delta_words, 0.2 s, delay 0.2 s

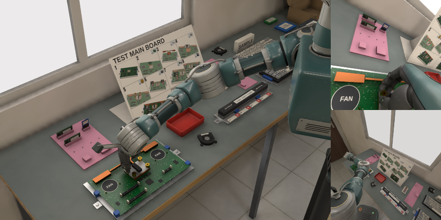R -131 953 886, 1 100 -8, -25 8 97, 6, tips 13 35 124, 24 56 124, 6 55 124, -10 43 56, -22 42 51. Base. Camera 1802, 0 63 78, 100 0 0

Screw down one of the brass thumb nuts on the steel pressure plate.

R away 1 cw 10 close 6t503515495i498495498m500498499r500500500l500499501 B500500500
